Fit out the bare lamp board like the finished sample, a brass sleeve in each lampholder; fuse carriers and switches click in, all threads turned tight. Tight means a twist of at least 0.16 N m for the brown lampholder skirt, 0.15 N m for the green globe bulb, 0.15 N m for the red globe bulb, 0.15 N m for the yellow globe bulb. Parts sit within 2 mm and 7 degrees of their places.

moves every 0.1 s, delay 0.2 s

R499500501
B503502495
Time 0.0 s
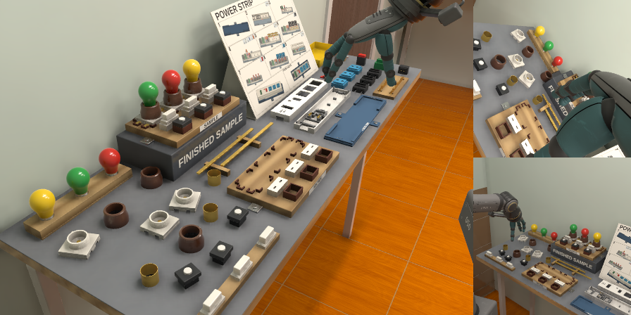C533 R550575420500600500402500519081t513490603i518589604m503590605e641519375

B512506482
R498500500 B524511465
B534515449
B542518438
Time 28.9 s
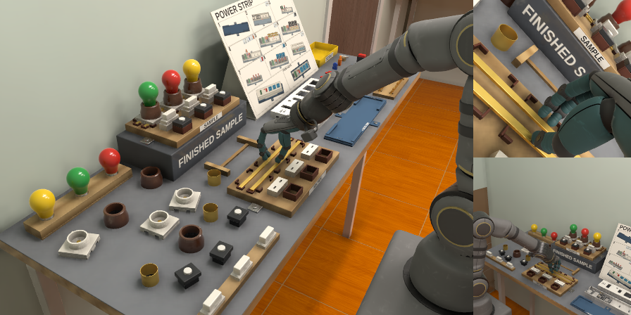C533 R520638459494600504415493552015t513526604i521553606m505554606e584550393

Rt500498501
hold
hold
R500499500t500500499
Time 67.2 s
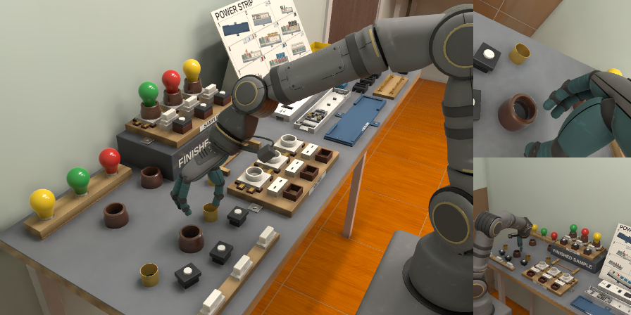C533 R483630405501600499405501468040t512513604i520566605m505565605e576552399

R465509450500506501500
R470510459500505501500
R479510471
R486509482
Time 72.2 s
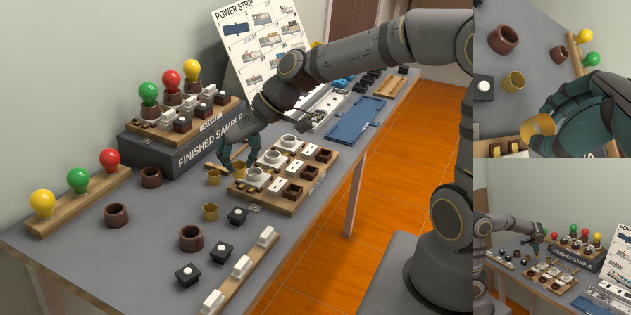C533 R503626435497599511403500477022t513521604i520556605m505555606e584550392

R541500559504500500500
R540501558503500500500
R539502556503500500500e508508528
R535503550503500501500
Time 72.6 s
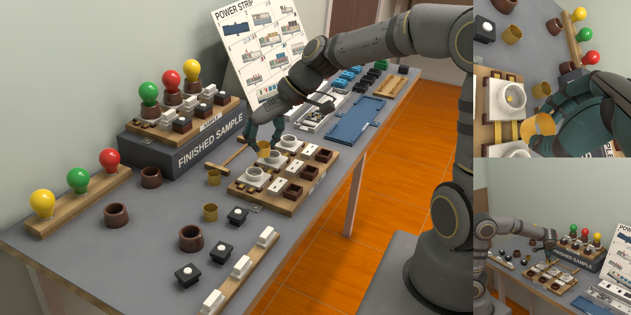C533 R516625454497599515403500477022t513521604i520556605m505555606e585550397

R529503542
R520504530502500500500
R512505519
R506504509
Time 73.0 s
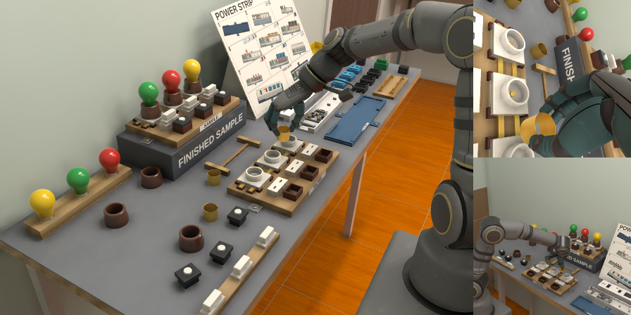C533 R528626471496598518403500477022t513521604i520556605m505555606e587553406

hold
R501501501
hold
hold
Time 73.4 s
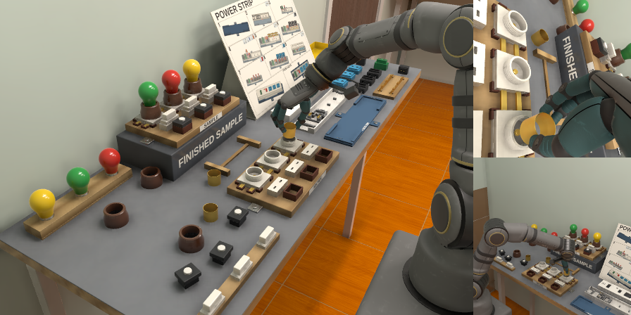C533 R531627476496598519403501477022t513521604i520556605m505555606e588554409

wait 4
R499500500
hold
hold
R500503499502500502500t500513497i498492498m501492496
R500505499504500504500
R501506499
R500504500
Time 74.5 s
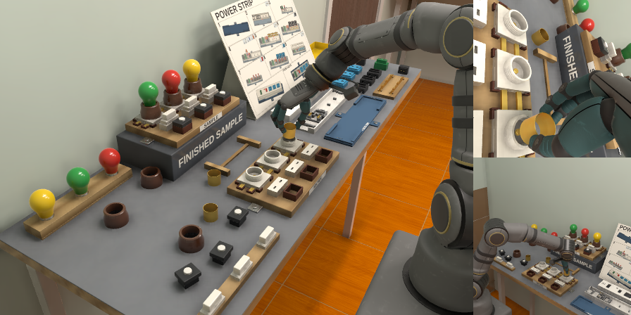C533 R531628476496598519403500477022t513521604i520555605m505555606e588554409

R500503499i499494499m499493498
R500502499
R500502498499500499500
R500502499497500499500t502515496
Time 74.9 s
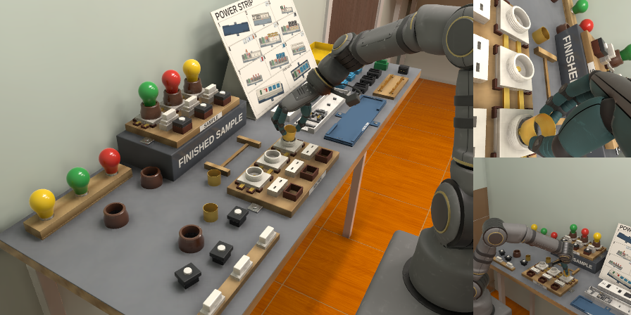C533 R531629475493597522403498477022t512520605i519555605m506555605e589554408

R499502501493500498500
R499503504490500498500
R499504506487500497500
R499505506486500497500
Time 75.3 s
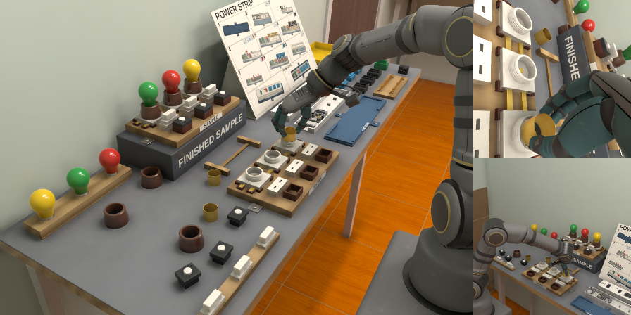C533 R531630475494598521403498477022t512521604i519555606m505555605e589554409

R499506505
R499506503494500499500
R500505501
hold
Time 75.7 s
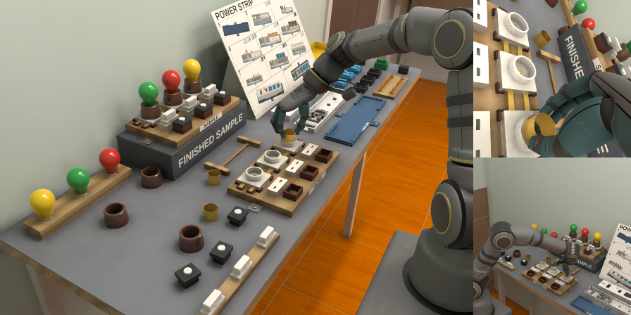C533 R531632476497600506403498477022t513521604i519555606m505555605e588558416

hold
hold
hold
Rt500507499i500496499m500496499
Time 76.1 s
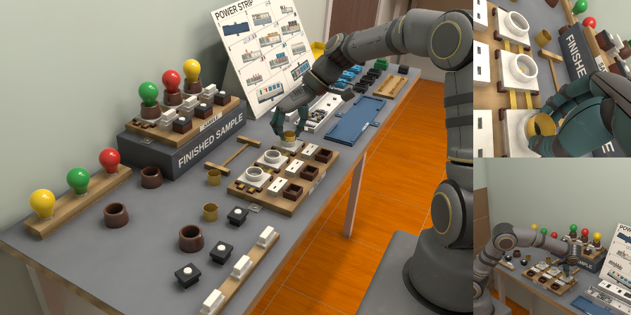C533 R531633476497600504403498477022t513521604i519555606m505555605e587558417

Rt499500500i500499500m500499500
Rt500499500i500501500m500501500
Rt500499500i500502500m500502500
Rt501499500i500503500m500503500
Rt500498500i499503500m500503500
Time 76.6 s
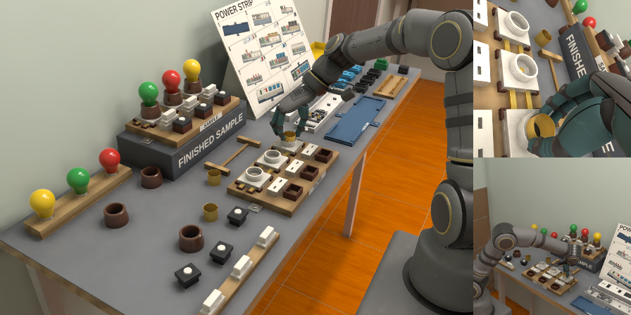C533 R531633476497600504403498477025t512519605i520556606m505556606e587558417

Rt500494500i500507500m500507500
Rt500496500
hold
hold
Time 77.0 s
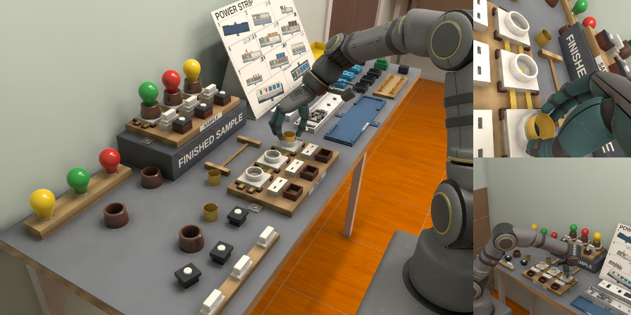C533 R531633476497600504403498477034t512515605i519562606m505562606e587558417

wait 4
R499494500
R499488499t500499500i500501500m500501500
R495484494
R489484486
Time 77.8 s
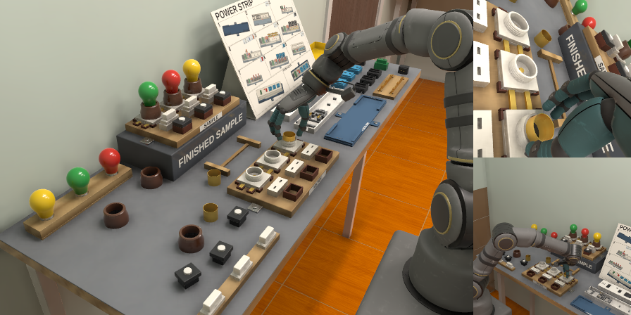C533 R531632476497600504403498477038t512514605i520564606m505564606e587558417

R478487472499500499500
R468491459
R460496448
R457499443499500499500
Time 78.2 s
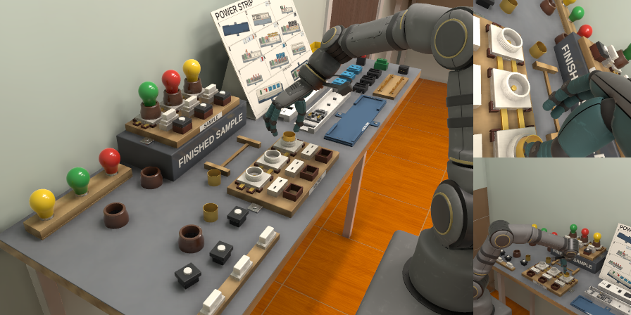C533 R527628471497600503403498477039t512513605i520565606m505565606e587556414

R455502440
R455504440
R455506439498500499500
R455508440
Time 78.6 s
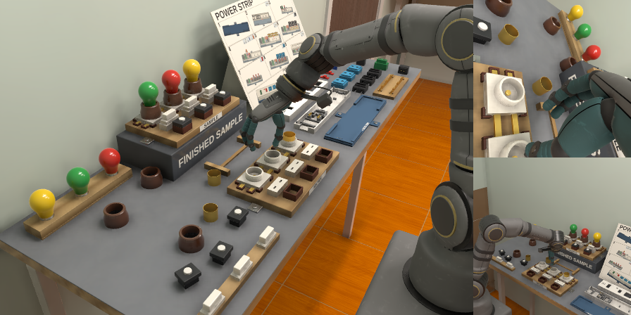C533 R513627453498600503403499478039t512513605i520565606m505565606e584553405

R455509441
R456511442
R461512448499500500500
R467513456
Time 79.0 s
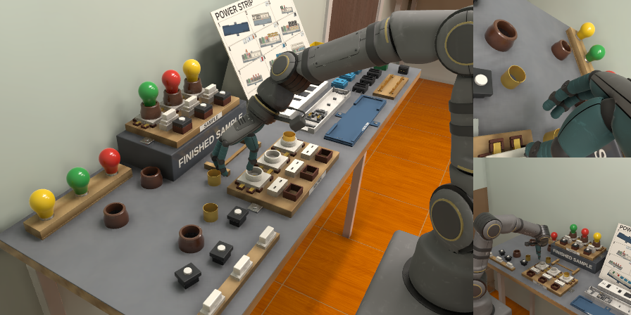C533 R499630434500600501403500478039t512513605i520565606m505565606e581552399

R477513469
R485511480
R492508490
hold
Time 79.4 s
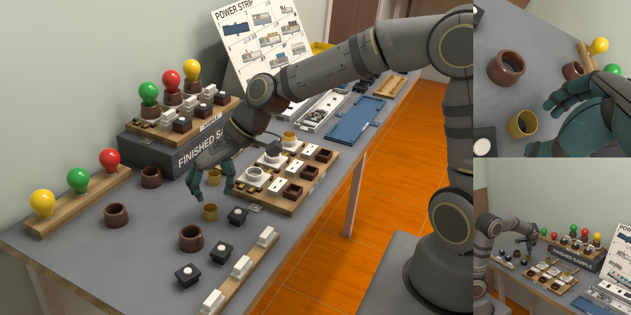C533 R488634420500600501403500478039t512513605i520565606m505565606e577552399

hold
hold
hold
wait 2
R501499502
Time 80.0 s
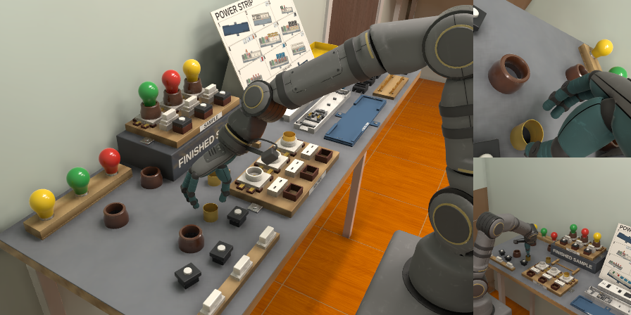C533 R487636418500600501403500478039t512513605i520565606m505565606e576553400

hold
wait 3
R500504500
R500508500499500500500
R500512500
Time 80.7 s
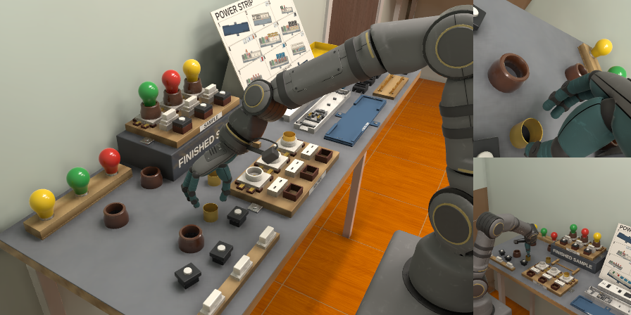C533 R487635419500600501403500478039t512513605i520565606m505565606e576553400

R500512500t500504500i500496500m500496500
R500511500t500506500i500494500m500494500
R500508500i500494500m500494500
R500505500t500505500i500493500m500494500
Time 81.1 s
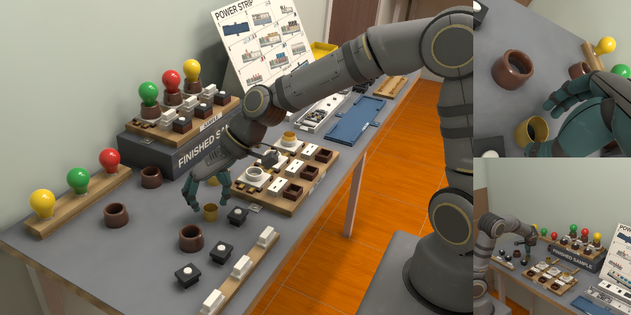C533 R487638419500600500403499478038t512514605i520564606m505565606e576553402

Rt500505500i500493500m500494500
Rt500505500i500493500m500494500
Rt500502499i500497499m500498499
Rt501507498i500496498m500497498
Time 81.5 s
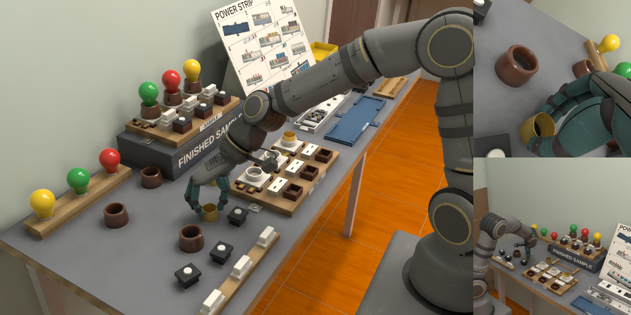C533 R487641418499600500403499478025t512520605i520557606m505557606e575554403

Rt502513497i499494498m500495498
Rt502516496i499493498m500494498
hold
Ri499492498m500493497
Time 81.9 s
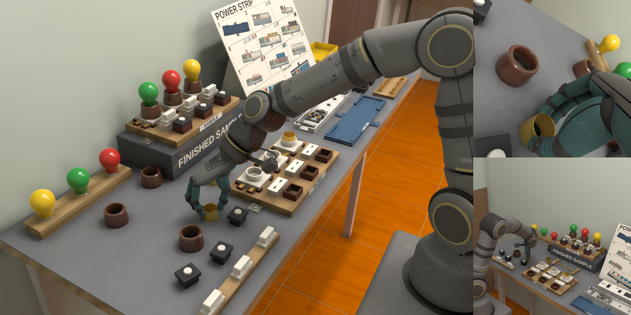C533 R487641418500600500403499478023t512520605i520555605m505555605e575554403

hold
R500496501
R501490502
R505480507501500500500
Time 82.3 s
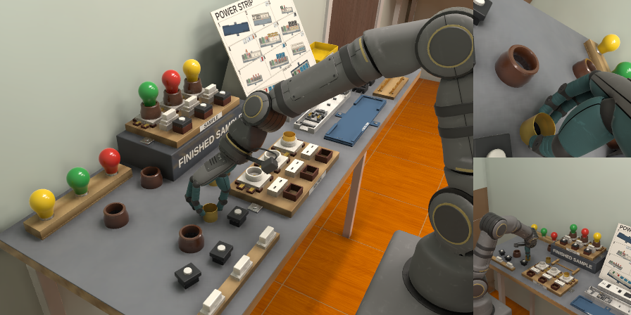C533 R487641418500600500403499478022t513521604i520555606m506555605e575554403

R512470515502500500500
R522466527504500500500
R532468539505500501500
R540475549506500501500
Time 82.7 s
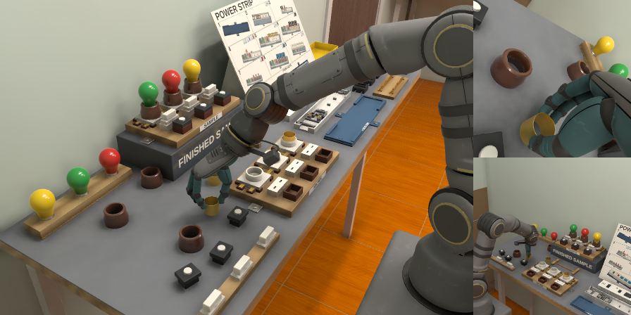C533 R488636420499600501403500478022t513521604i520555606m506555605e577553400

R545483554507500502500
R547490557507500502500
R548495557507499502500
R545500554507499501500
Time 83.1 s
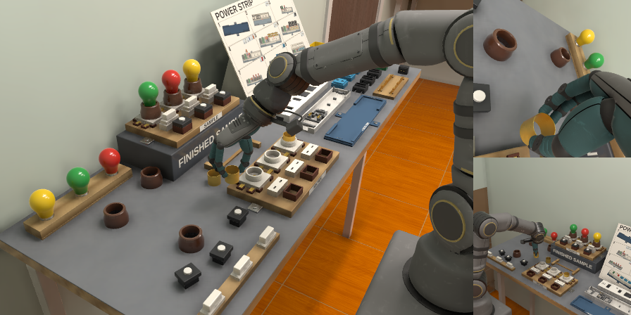C533 R500627434498600507403500478022t513521604i520555606m506555605e582550395

R540503548507500501500
R531506538
R521506527504500501500
R512506516
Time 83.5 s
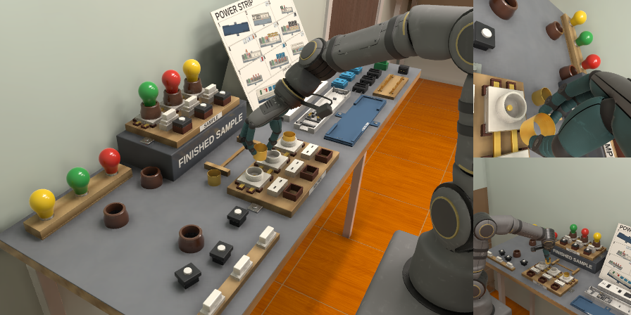C533 R514626451496599515403499477022t513521604i520555606m506555605e585550396

R506504508
hold
hold
hold
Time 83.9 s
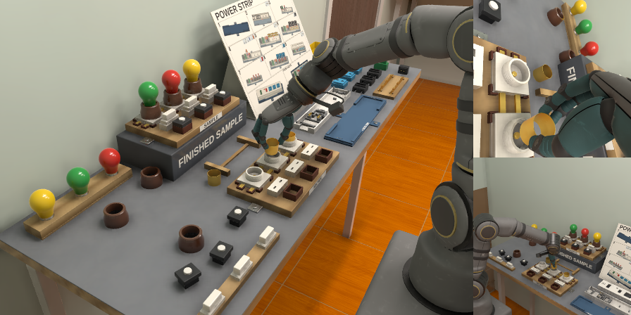C533 R520628458495598518403499477022t513521604i520555606m506555605e586551399

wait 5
R500502500499500499500
R501503500498500499500
R501504501
R500504501
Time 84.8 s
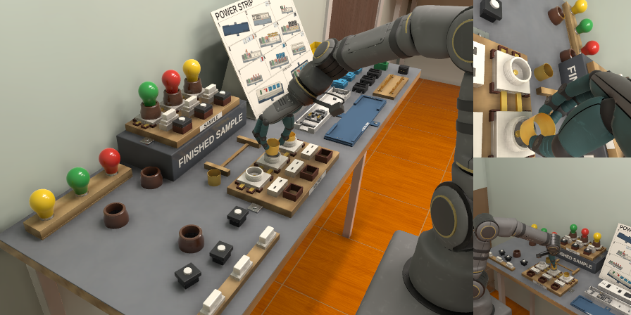C533 R520628459495598518403499477022t513521604i520555606m506555605e586551399

R500504500
R500503498499500499500
R500502498498500499500t503515496m499494498
R500501499496500499500
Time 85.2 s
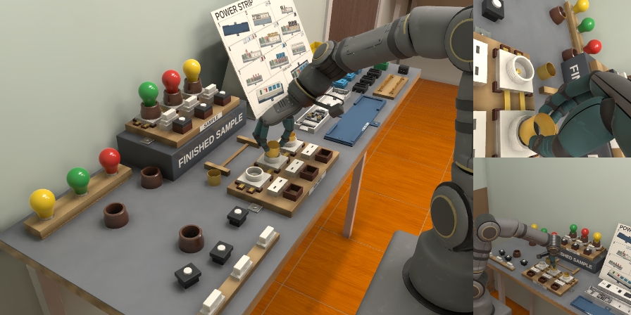C533 R520630458496599516403500477022t513521604i520555606m506555605e585551400

R500502502493501498500
R499503504490500498500
R499504505487500497500
R499505506487500497500
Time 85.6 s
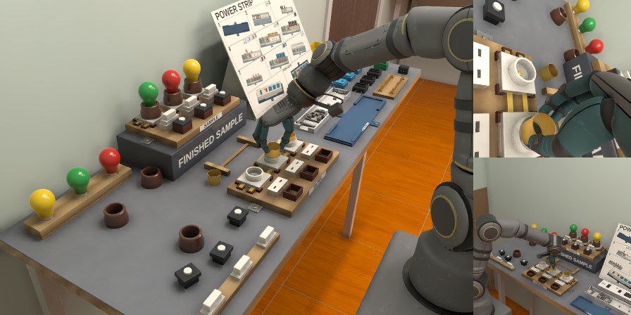C533 R520630458497599512403500477022t514521604i520555606m505555605e585552401

R499506505490500497500
R499507503
hold
R500503500499500500500t500515496i498491497
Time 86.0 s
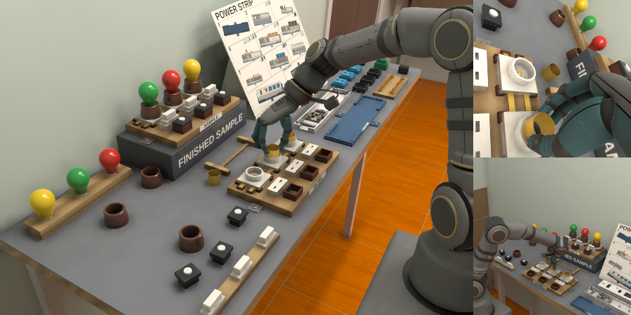C533 R520632459500600499403500477022t514521604i520555606m505555605e584554408

hold
hold
hold
Rt501511498i499493499m500496499
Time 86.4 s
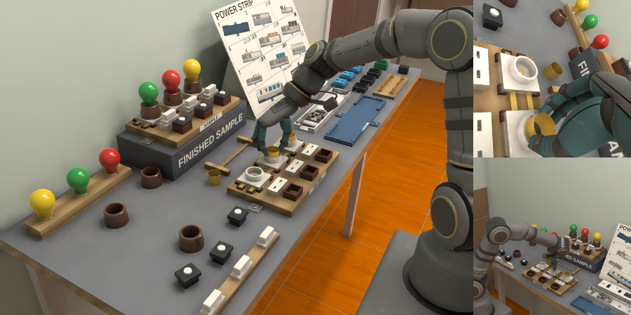C533 R520633459501600497403500477022t513521604i520555605m505555605e583555410

Rt500504500i500498500m500498500
Rt500499500i500501500m500501500
Rt500499500
Rt500499499i500502499m500502499
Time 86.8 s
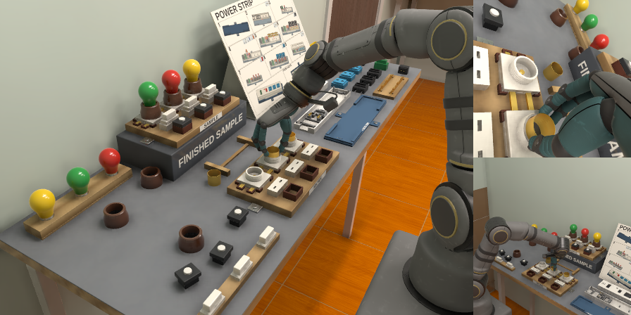C533 R520633459501600497403500477023t512520605i520556606m505556606e583555410

Rt500498500i500502500m500503500
Rt500495500i500507500m500506500
Ri500507500m500506500
Rt500497500
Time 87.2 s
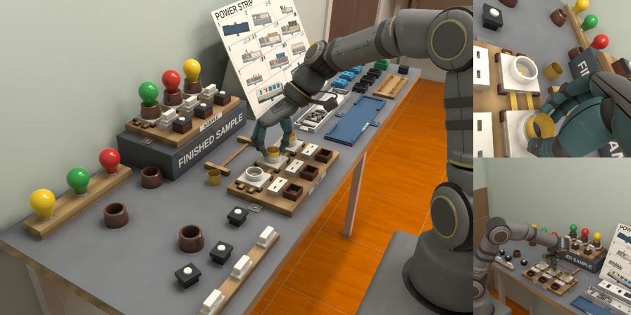C533 R520633459501600497403500477027t512518604i520558605m505558605e583555410

hold
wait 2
R500494500
R498489500t500499500i500501500m500502500
R492484498
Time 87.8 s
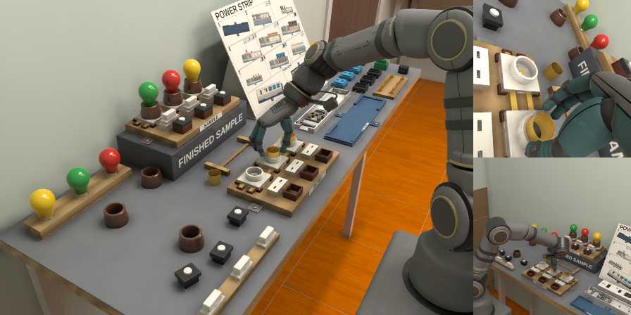C533 R520633459501600497403500477037t512514605i520564605m505564605e583555410

R483484494
R467489488501500500500
R452495482
R441504478
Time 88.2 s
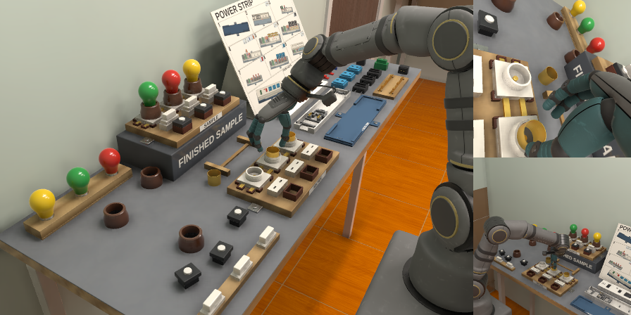C533 R518629459501600497403500477039t512514605i520565605m505566605e583554408

R437510477501500501500e480510513
R442515479502501501500
R452517482
R467517487
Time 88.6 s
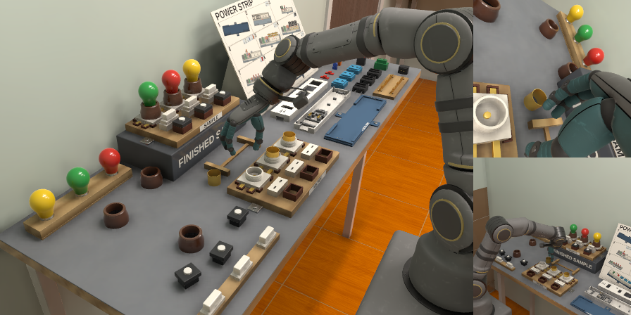C533 R502629453501600498403501477039t512514605i520565605m505566605e578556410

R480514492
R490510497
R496505499
hold
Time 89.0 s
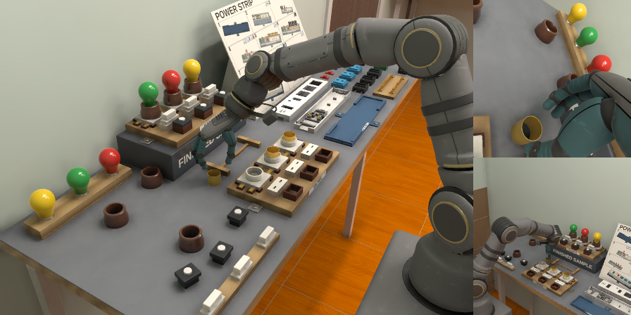C533 R489634448501600500403501478039t512514605i520565605m505566605e572559414

hold
R501504501
R501507501
R501511501
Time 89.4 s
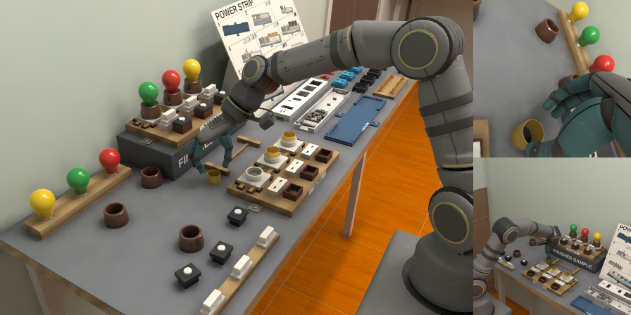C533 R488636447500600500402500478039t512514605i520565605m505566605e572560414

R500512501t501503500i500497500m500497500
R500511500t501506500i500495500m500495500
R500509500i500495500m500495500
Rt500505500i500495500m500495500
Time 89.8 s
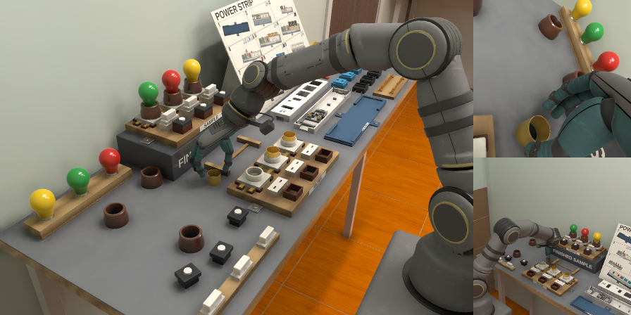C533 R488639448500600500402500478037t513515605i520564605m505564605e571560415

Rt500505500i500495500m500495500
Ri500495500m500495500
Rt500502500i500495500m500495500
Rt500504499i500498499m500499499
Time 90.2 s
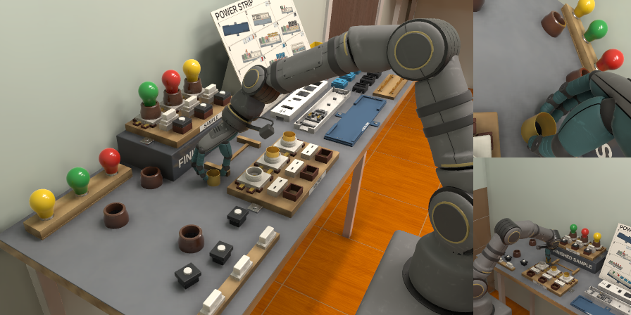C533 R488641447500600500402500478025t513521605i520558606m505558605e571561416

Rt500510498i499497499m500497499
Rt501515496i499495499m500495498
Ri499494499m500494498
Rt501514496i499492498m500492497
hold
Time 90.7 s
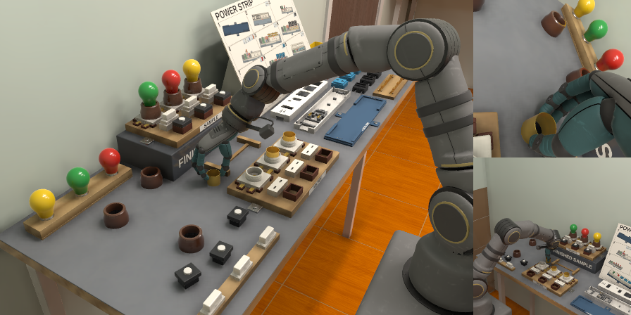C533 R488641447500600500402500478022t513522605i520557605m505557605e571561416

R500497500
R501493500
R506485499502500501500
R514476497503500501500
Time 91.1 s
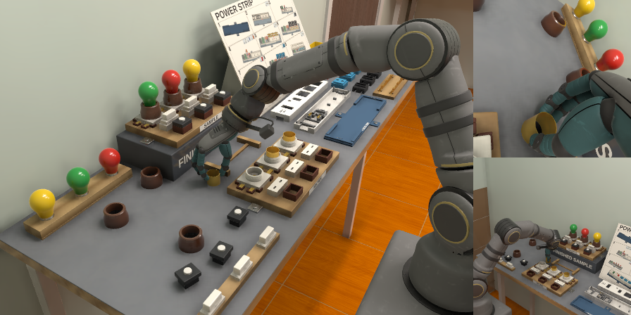C533 R488641447500600500402500478022t513522604i520556605m505557605e571561416

R524469493506499502500
R535464489508499502500
R542467488510499502500
R544473487510500502500
